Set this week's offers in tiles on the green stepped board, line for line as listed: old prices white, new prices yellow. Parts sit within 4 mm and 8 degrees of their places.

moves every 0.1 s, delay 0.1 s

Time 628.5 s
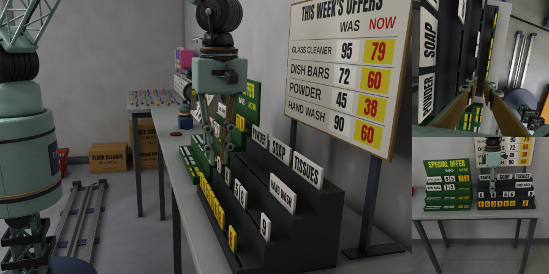C515 R502567446500600502402500479020e429399484

R498518456
R499520467
R500519480
R500515491
R500509497
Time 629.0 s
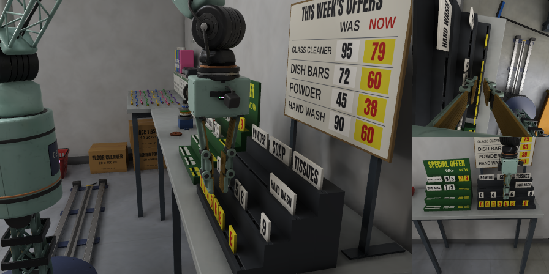C515 R501576426500600502402500479020e432409470

hold
hold
hold
R500505501
R500510501
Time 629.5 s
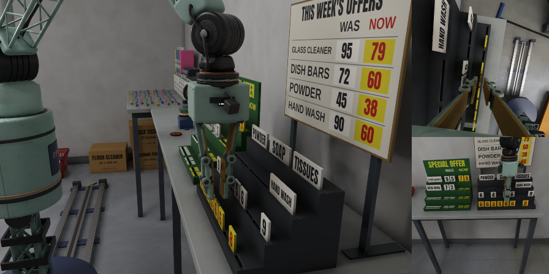C515 R501578425500600500402500479020e432410470

R501515500
R501515500
R500512500
R499506500
R500502500
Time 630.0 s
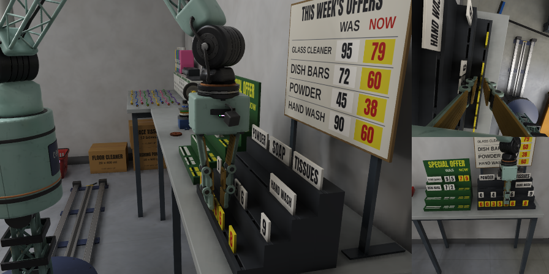C515 R502585425500600500402500479020e435413469

hold
hold
R500499500500500500480
hold
hold
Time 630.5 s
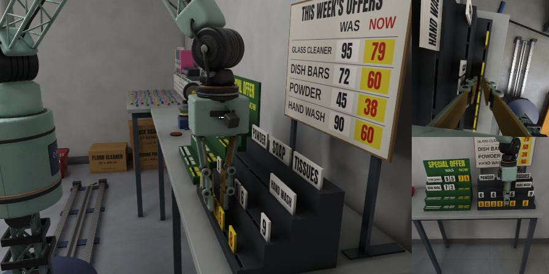C515 R502585425500600500402500479020e435414469

hold
hold
hold
R500499500
R500494500
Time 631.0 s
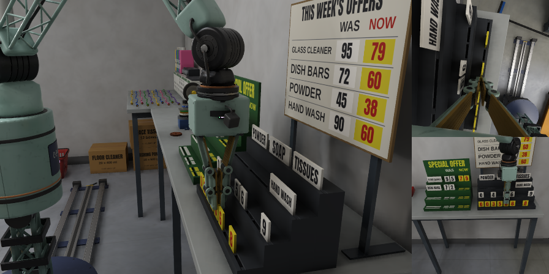C515 R502585425500600500402500479004e435414469

R500487500
R500474500
R500465501
R500462507
R501465515
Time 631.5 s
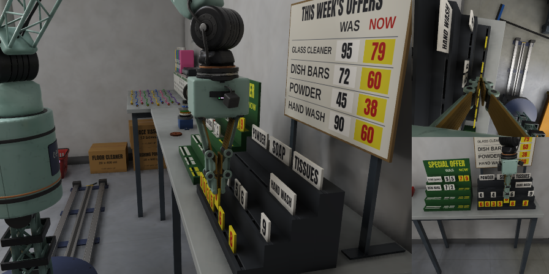C515 R502573425501600499402501479004e431408471

R503472529
R504476542
R505481551
R505484553
R505486553
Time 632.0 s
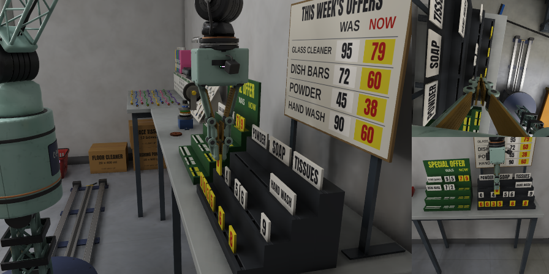C515 R503560445501600498402500479004e427396485

R506486553
R505486553
R505486553
R505486553
R505486554
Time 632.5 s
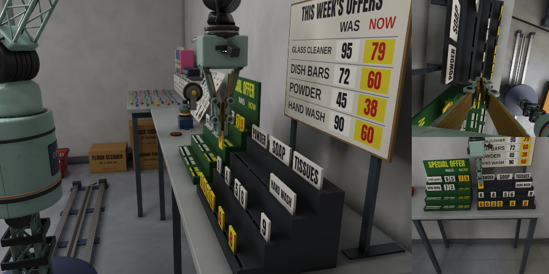C515 R506552475500600498402500479004e424387505

R505487554
R505488553
R506490550
R505495546
R504506536
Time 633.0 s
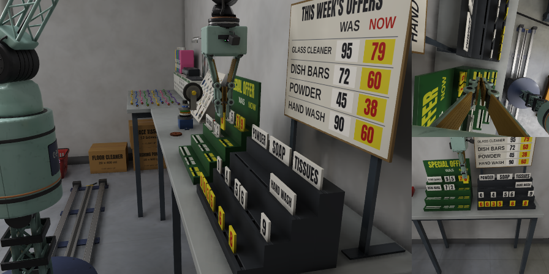C515 R508546500500600498402500479004e423383518

R502517525
R502525512
R501527503
R501520499
R500513500
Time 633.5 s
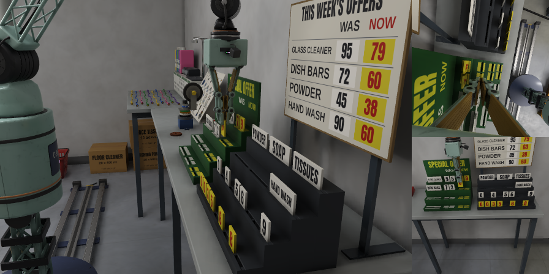C515 R509556508499600500402499479004e428386523

R499506500
hold
hold
R500499500
hold
R500501500
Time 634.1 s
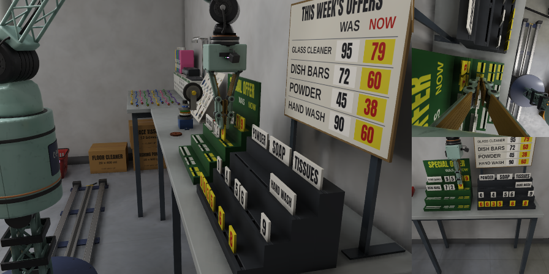C515 R509558508500600500402500479004e430387522

R500503500
R500504500
R500504500
R500505500
R500506500
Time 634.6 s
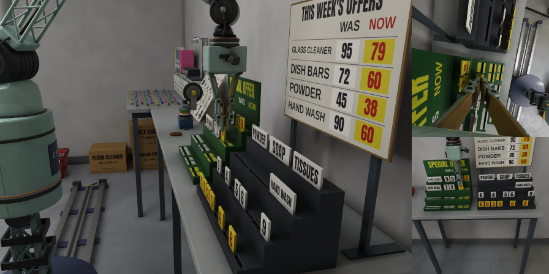C515 R509560508500600500402500479004e430388522

R500506500
R500505500
R500505500
R500505500
hold
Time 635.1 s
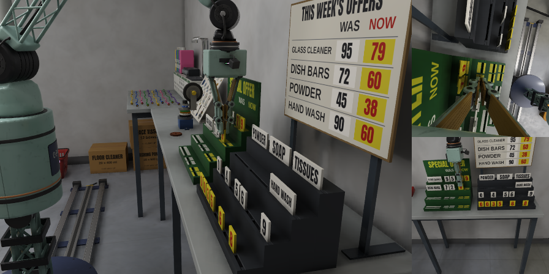C515 R509563508500600500402500479004e432390522

R500501500
hold
hold
R500501500500500500514
hold
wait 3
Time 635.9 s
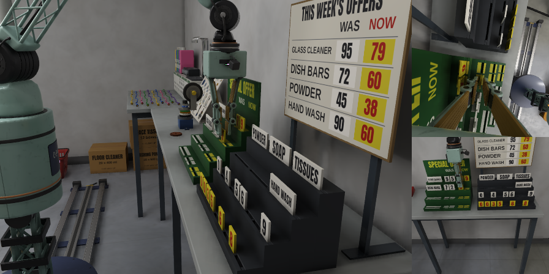C515 R509563508500600500402500479020e433390522

hold
R500496500
R500490500
R499482498
R498475495
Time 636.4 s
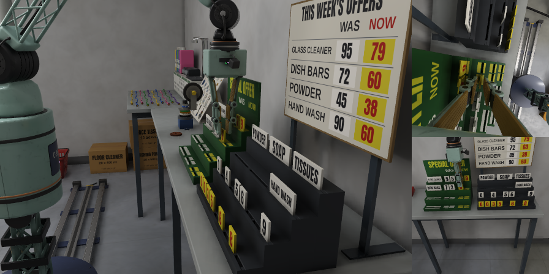C515 R509560508500600500402500479020e430388522

R494478487
R489490475
R486508463
R483520456
R481525453
